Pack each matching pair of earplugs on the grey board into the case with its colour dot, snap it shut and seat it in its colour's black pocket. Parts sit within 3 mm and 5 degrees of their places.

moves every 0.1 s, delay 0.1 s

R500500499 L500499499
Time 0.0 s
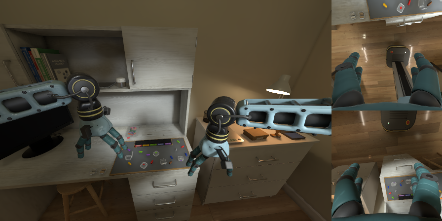C525 R537586316500600500400500500112t519434631i519566631m481566631r481434631e598520271 L446571321500600500600500500111t519566631i519434631m481434631r481566631e392529269 E500525

E493510
E475535
E452568
E434594
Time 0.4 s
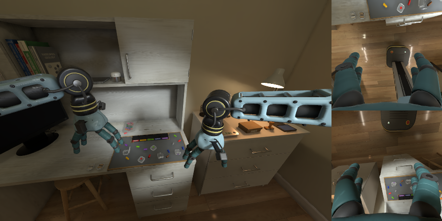C532 R529583320500600500400500492112t519434631i519566631m481566631r481434631e594518280 L438568317500600500600500508111t519566631i519434631m481434631r481566631e389526260 E495532

E428603
R501499499 E437591
L501500499 E458561
hold
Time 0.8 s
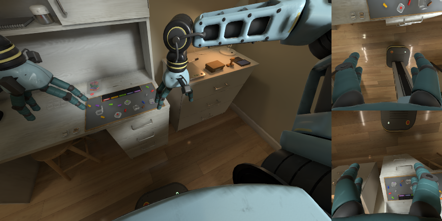C554 R503575329500600500406500466112t519434631i519566631m481566631r481434631e576510308 L417560302500600500594500535111t519566631i519434631m481434631r481566631e384519234 E480555

hold
hold
hold
hold
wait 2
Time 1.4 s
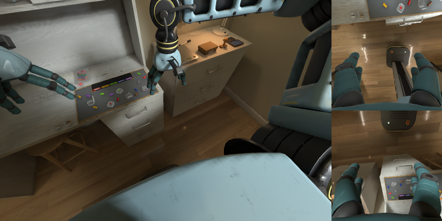C557 R501575330500600500407500463112t519434631i519566631m481566631r481434631e574509311 L415560300500600500593500537111t519566631i519434631m481434631r481566631e384518231 E478557

R499500498500499501500
R495501495498497504500
R489502491495493508500e501503502
R482503487492488513500e502504502
R475503483491483518500e504505502
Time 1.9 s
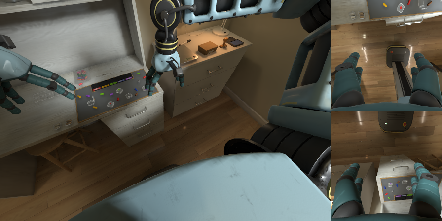C557 R497575327493600495410491457112t519434631i519566631m481566631r481434631e575510311 L415560300500600500593500537111t519566631i519434631m481434631r481566631e384518231 E478557

R468500479490480525500e506509504
R461496477490478531500e508511504
R456489478492478538500e510513505
R452482482495480544500e511515505
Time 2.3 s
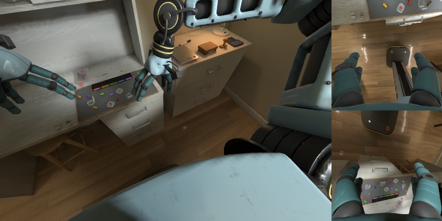C557 R484575320465591479432459439112t519434631i519566631m481566631r481434631e577513312 L415559300500600500593500537111t519566631i519434631m481434631r481566631e384518231 E478557

R450473491500484549500e513516504
R452466503506490552500e514518504
R457461519513498552500e515520504
R466461536520508549500e516520503
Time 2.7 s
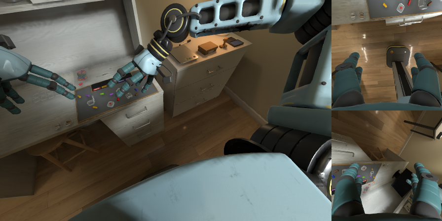C557 R466564319424559473474435429112t519434631i519566631m481566631r481434631e580518314 L415559300500600500593500537111t519566631i519434631m481434631r481566631e384518231 E478557

R479466554526519543500e517522502
R494475571529530533500e516523502
R509488580527540520500e514521502
R517499573515547507500e506514503
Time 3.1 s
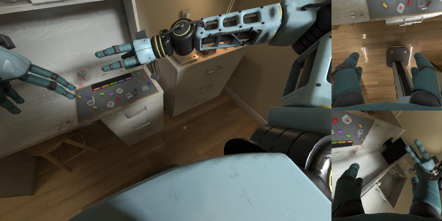C557 R460554338404527504482447417112t519434631i519566631m481566631r481434631e584522314 L415559300500600500593500537111t519566631i519434631m481434631r481566631e384518231 E478557

R516507551496550500500e494504505
R513513526478550497500e482496508
R519521509470548493500e477494509
R535533504470545484500e482502510
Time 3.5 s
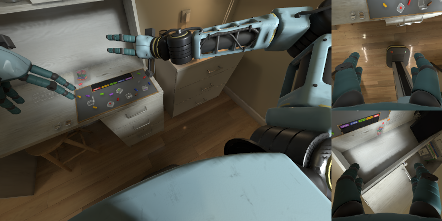C557 R466556356425532557437441450112t519434631i519566631m481566631r481434631e582524316 L415559300500600500593500537111t519566631i519434631m481434631r481566631e384518231 E478557

R554545501472536471500e491513509
R566551494471523461500e500521508
R570550481468509457500e504525506
R567543467464497458500e507524504
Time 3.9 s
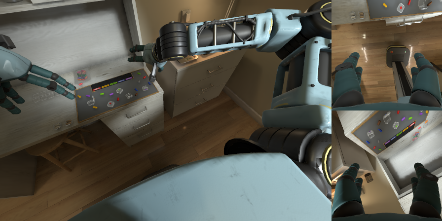C557 R486574356465573558408463492112t519434631i519566631m481566631r481434631e582530318 L415560300500600500593500537111t519566631i519434631m481434631r481566631e384518231 E478557

R561533456462488463500e507522502
R553521451462483469500e507519501
R545511452465480476500e507516500
R538502456468480482500e505513500
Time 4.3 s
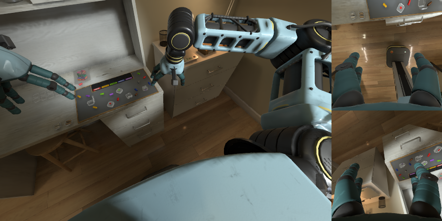C557 R506583340493598518401495484112t519434631i519566631m481566631r481434631e585537318 L415559300500600500593500537111t519566631i519434631m481434631r481566631e384518231 E478557

R531497463473481487500e504511500
R524495472478484491500e503508500
R516496480484489494500e500506501
R509497489491494497500
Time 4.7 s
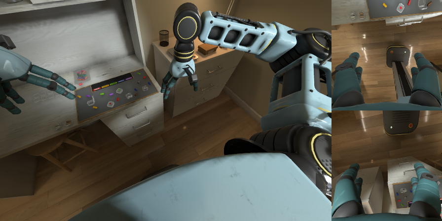C557 R514582329503600493406500467112t519434631i519566631m481566631r481434631e587540318 L415560300500600500593500537111t519566631i519434631m481434631r481566631e384518231 E478557

hold
hold
hold
hold
hold
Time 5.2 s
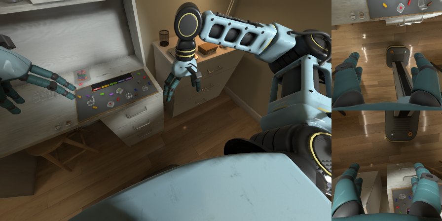C557 R516582327505599487407500464112t519434631i519566631m481566631r481434631e587541318 L415560300500600500593500537111t519566631i519434631m481434631r481566631e384518231 E478557

R500499498
hold
R501499498
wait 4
B504504501
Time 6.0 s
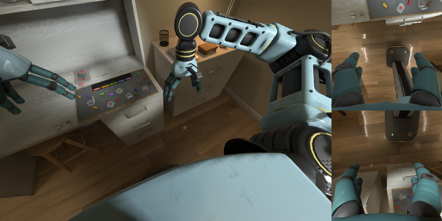C557 R516582327505599487407500464112t519434631i519566631m481566631r481434631e587541318 L415560300500600500593500537111t519566631i519434631m481434631r481566631e384518231 E478557

B512510502
B521518504
B528524506
R496500500 B535531508
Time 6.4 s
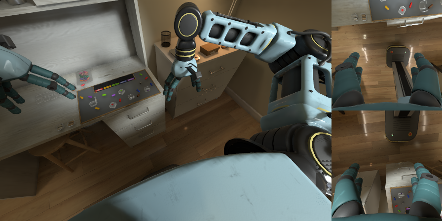C557 R515582328505599487407500464112t519434631i519566631m481566631r481434631e583541320 L414559301500600500593500537111t519566631i519434631m481434631r481566631e380518233 E478557

B541536509
B546540509
B549542510
B550544510
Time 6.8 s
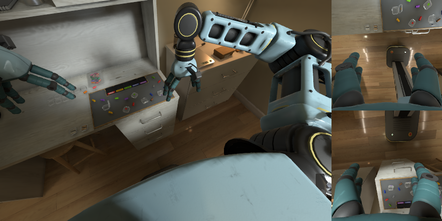C557 R516582327505599487407500464112t519434631i519566631m481566631r481434631e587541318 L415560301500600500593500537111t519566631i519434631m481434631r481566631e384518232 E478557

B550544510
B549543510
B547541510
B543537509
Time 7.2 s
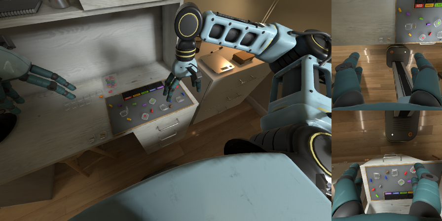C557 R516582327505599487407500464112t519434631i519566631m481566631r481434631e584541319 L415560300500600500593500537111t519566631i519434631m481434631r481566631e381518232 E478557

B537532508
B530527506
B523520505
B515513503
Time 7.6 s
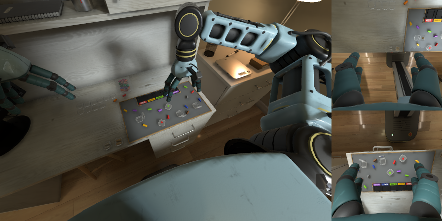C557 R517582327505599487407500464112t519434631i519566631m481566631r481434631e587540318 L415560300500600500593500537111t519566631i519434631m481434631r481566631e384518231 E478557

B507506502
hold
hold
hold
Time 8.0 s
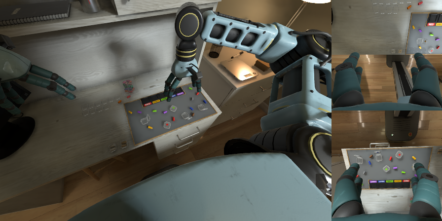C557 R516582327505599487407500464112t519434631i519566631m481566631r481434631e587541318 L415559300500600500593500537111t519566631i519434631m481434631r481566631e384518231 E478557

hold
hold
hold
hold
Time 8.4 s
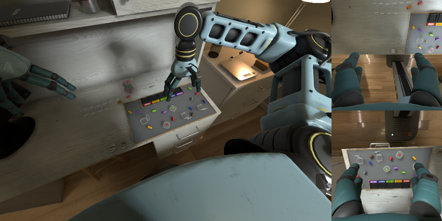C557 R516582327505599487407500464112t519434631i519566631m481566631r481434631e587541318 L415560300500600500593500537111t519566631i519434631m481434631r481566631e384518231 E478557

R496499496500498500500t500504500i500495500m500495500r500505500 L499506494502508501500
R490499494499496500500t500512500i500488500m500488500r500512500 L497514489504518501500
R483499490498494499500t500512500i500488500m500488500r500512500 L494524482508530501500
R477499487498492499500t500511500i500489500m500489500r500511500 L491530476510539501500
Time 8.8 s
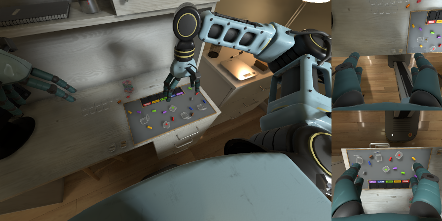C557 R514582326505599487408500461101t519442631i519559632m481559632r481441632e584540319 L414562298499600503597500525111t519566631i519434631m481434631r481566631e381522227 E478557

R471499484498489499500t500511500i500489500m500489500r500511500 L490535472512546500500
R467499482497487499500t500511500i500489500m500489500r500511500 L489538471512549499500
R464500480497486498500t500511500i500489500m500489500r500511500 L489539471512550497500
R462500479496486498500t500511500i500489500m500489500r500511500 L488540471511551495500
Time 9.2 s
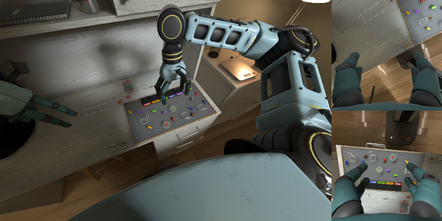C557 R504581321509598485414500450075t519455631i519546631m481546631r481454632e573540324 L411575290505599516596500472111t519566631i519434631m481434631r481566631e376536211 E478557

R462500479497486498500t500511500i500489500m500489500r500511500e454495509 L488539472511551493500
R462499480497486499500t500511500i500489500m500489500r500511500e454495506 L488539473510551491500
R465501481497486499500t500512500i500488500m500488500r500512500e456495503 L489538474508549490500
R469504483497487498500t500512500i500488500m500488500r500512500e459493500 L490536477506546490500
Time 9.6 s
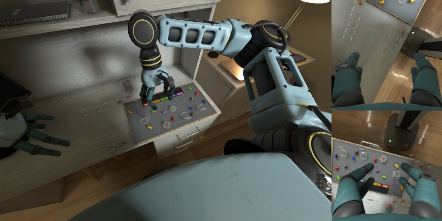C557 R491582314515597483423500436049t519469631i519534632m481534632r481466632e557538327 L407589281525595520563500422111t519566631i519434631m481434631r481566631e378549195 E478557

R476509487498490499500t500512500i500487500m500487500r500513500e470493499 L491529481505538492500
R482514491499493500500t500506499i500488499m500488499r500511499e479497499 L494521486503528494500
R490520494t500505499i500494499m500494499r500507499e488503500 L497512492502517497500
R496523496t500503499i500496499m500496499r500504499
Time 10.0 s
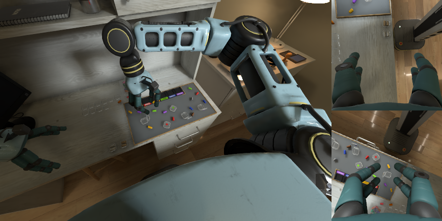C557 R483584310519597482431500428025t519480631i519522632m481522632r481478632e549537327 L404598275540591512528500404111t519566631i519434631m481434631r481566631e379551192 E478557

R499524498t500508498i500491497m500491497r500510497 L501501499
R501524499500500500500t500502500i500495499m500495499r500505499
R501525499t500506498i500489496m500489496r500511496
R501525499t500496502i500503502m500503502r500496502
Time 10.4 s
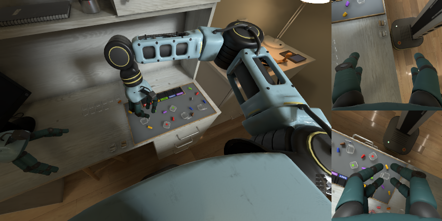C557 R482594310519597482432500427011t519486630i519514629m481514629r481487629e547541327 L404599274542590509521501402111t519566631i519434631m481434631r481566631e379551192 E478557

R501525499t500496501r500495502
R502525500
R502525500
R502525500e498508500
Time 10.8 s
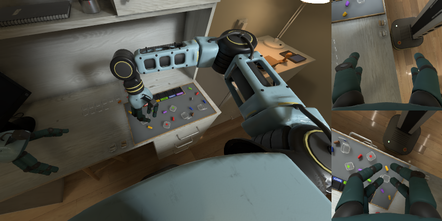C557 R482602310519596482432500427017t519483631i519516631m481516631r481484631e547545327 L404599274541591509521501402111t519566631i519434631m481434631r481566631e379551192 E478557

R501525499i500501500m500501500
R501524499 L501499499
R501524499e499516500 Le500499501
R502525500e500517500
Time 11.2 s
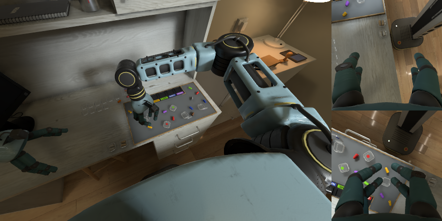C557 R482610310519596482432500427019t519482631i519517631m481517631r481483631e547547328 L404598274541591509521501402111t519566631i519434631m481434631r481566631e379551192 E478557

R501525500
R501525500
R501524499
R501524499
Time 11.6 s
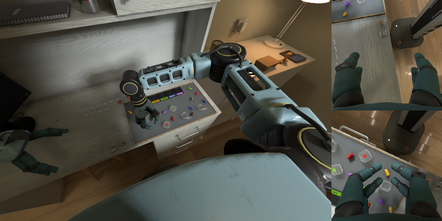C557 R482620310519596482432500427019t519482631i519517631m481517631r481483631e546553327 L404599274541591509521501402111t519566631i519434631m481434631r481566631e379551192 E478557

R501520499
R501516499
R502509500
hold
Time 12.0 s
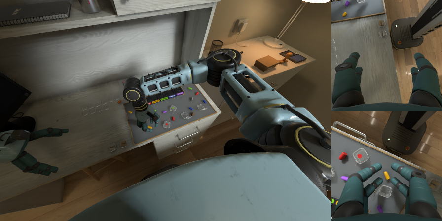C557 R482627310519596482432500427019t519482631i519517631m481517631r481483631e545556327 L404599274541591509521501402111t519566631i519434631m481434631r481566631e379551192 E478557

R501501500
R501500499
hold
hold
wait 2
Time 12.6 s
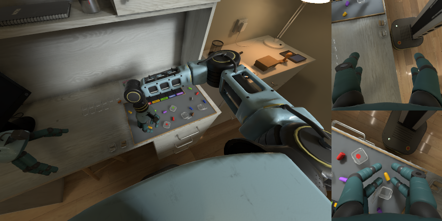C557 R482627310519597482432500427019t519482631i519517631m481517631r481483631e546557327 L404599274541591509521501402111t519566631i519434631m481434631r481566631e379551192 E478557

L502499499
R502500500 L503499499
hold
hold
R501499500 L501499499
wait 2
R500505499
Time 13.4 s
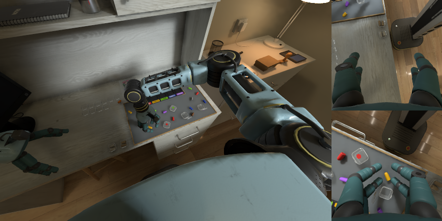C557 R482627310519597482432500427019t519482631i519517631m481517631r481483631e546557327 L404599274541591509521501402111t519566631i519434631m481434631r481566631e379551192 E478557

R500511499500501501500
R500516499500502501500
R501515499t500505500i500494500m500494500r500505500
R501511499
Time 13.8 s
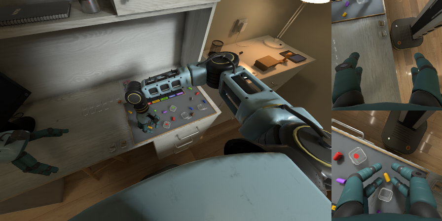C557 R482630310518597482431500427019t519482631i519517631m481517631r481483631e545558327 L404599274541591509521501402111t519566631i519434631m481434631r481566631e379551192 E478557

R501505499500501500500r500505500
R501501500t500505500i500496500m500496500r500505500
Rt500506498i500491496m500491496r500509496
Rt500503500i500498500m500498500r500503500
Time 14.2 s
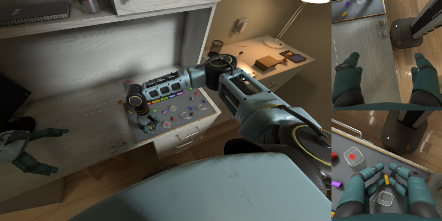C557 R481633309518597482430499428006t519489631i519511631m481511631r481488631e545560327 L404599274541591509521501402111t519566631i519434631m481434631r481566631e379551192 E478557

R501498500t500505498i500490496m500489496r500511496
R500490500t500498501i500502501m500501500r500499500
R499481499501501499500t500499501m500500501r500500501
R496478498506505495500
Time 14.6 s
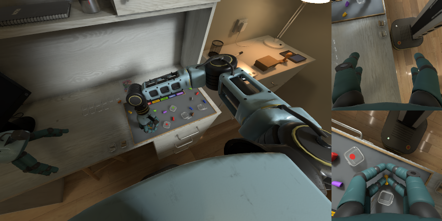C557 R481631310518597482430500428000t519491630i519507630m481510631r481490631e545559327 L404599274541591509521501402111t519566631i519434631m481434631r481566631e379551192 E478557

R493482496511510489500e472484497
R490488495515515482500
R489493495517517478500m500499499r500501499
R489496496517518477500r500502499
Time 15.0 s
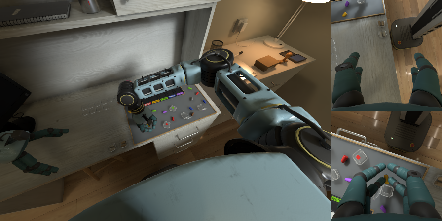C557 R479626309530595491423519439002t519491631i519509630m481510632r481489632e533554325 L404599274541591509521501402111t519566631i519434631m481434631r481566631e379551192 E478557

R489498496515517478500
R491500497512514482500r500502499
R493500497509510486500m500498499e465501481
R497500498505506492500e479498488
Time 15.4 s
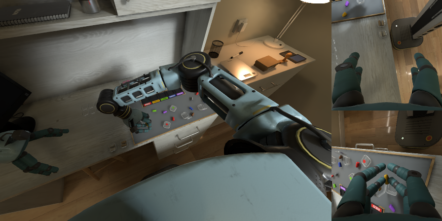C557 R476625308552585497422547459002t519491631i519509631m481510631r481490631e518555318 L404599274541591509521500402111t519566631i519434631m481434631r481566631e379551192 E478557

hold
R501500500501501499500
hold
hold
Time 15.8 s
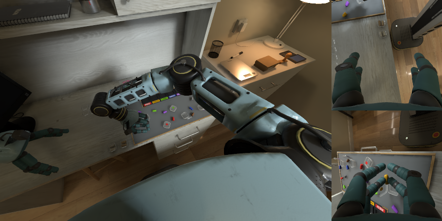C557 R475625308557582498423552464002t519491631i519509631m481510631r481490631e516555317 L405599274541591509521501402111t519566631i519434631m481434631r481566631e379551192 E478557

R501499499r500502499
R499501504
R495503514m500498499
R492507522
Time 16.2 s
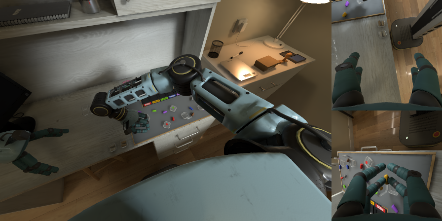C557 R475625309557582498423553464002t519491631i519509631m481510631r481491631e516555316 L404599274541591509521501402111t519566631i519434631m481434631r481566631e379551192 E478557

R491509525
R494510521
R498511515
R501510509t500495500i500505500m500503500r500496499
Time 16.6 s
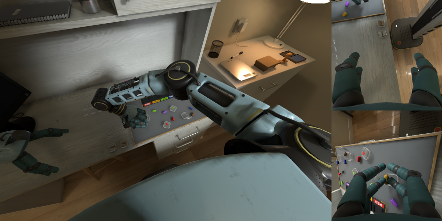C557 R472629317557582498423553464002t519491631i519509631m481510631r481490631e512558314 L405599274541591509521501402111t519566631i519434631m481434631r481566631e379551192 E478557

Rm500504500r500495499
Rt500496500m500505500
Rm500503500r500498500
Rr500499501
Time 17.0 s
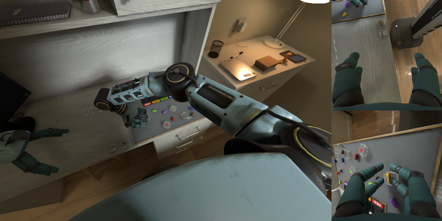C557 R472631318557582498423553464011t519486631i519513631m481514631r481486630e512559313 L404599274541591509521501402111t519566631i519434631m481434631r481566631e379551192 E478557

Rr500500501
R498497500500498501500
R493492501499495502500
R486489505497486506500t500497500i500504500m500503500r500497500
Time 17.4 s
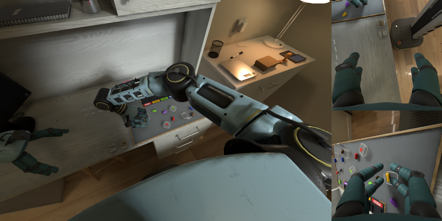C557 R471630318556583499423552462012t519486631i519514631m481514631r481486631e512558313 L404599274541591509521501402111t519566631i519434631m481434631r481566631e379551192 E478557

R481491513493475510500
R477494521490465513500e502490502
R475497527487459514500e502491502
R473498530485457514500e499494500
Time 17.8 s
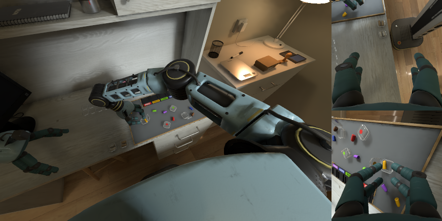C557 R463627325544590507436537432018t519483631i519517631m481517631r481483631e512555314 L405599274541591509521501402111t519566631i519434631m481434631r481566631e379551192 E478557

R473498531484458512500
R475499528485463509500
R480499522488470507500
R487500514492479504500
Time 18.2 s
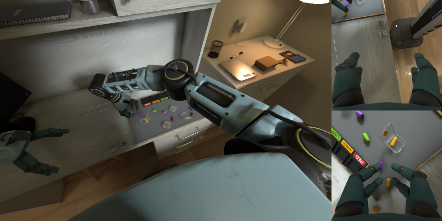C557 R454628334531595507467518407019t519483631i519518631m481517631r481483631e510556312 L404599274541591509521501402111t519566631i519434631m481434631r481566631e379551192 E478557

R494499507
hold
R501499500500499501500
hold
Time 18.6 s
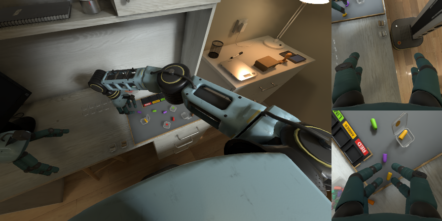C557 R452628336528596506479512403019t519483631i519518631m481517631r481483631e508557310 L405599274541591509521501402111t519566631i519434631m481434631r481566631e379551192 E478557

hold
R501506498500501500500
R501512497
R501516497500501500500
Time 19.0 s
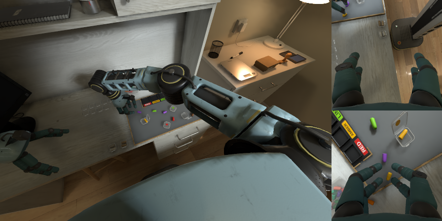C557 R452629336528596506479512403019t519483631i519518631m481517631r481483631e508557310 L405599274541591509521501402111t519566631i519434631m481434631r481566631e379551192 E478557

R501514498t500505500i500496500m500496500r500505500
R502510498
Rt500505500m500496500r500505500
Rt500504500i500496500m500496500r500505500
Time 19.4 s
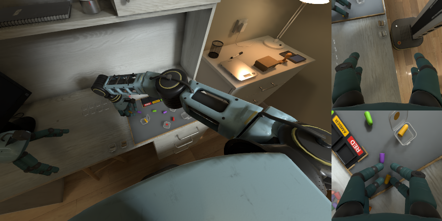C557 R452633336528596505478512403011t519488631i519514631m481514631r481487631e507560308 L405599274541591509521501402111t519566631i519434631m481434631r481566631e379551192 E478557

Ri500496500m500496500
hold
Rt500503499i500497499m500496499r500504499
Rt500507497i500493497m500491496r500509496
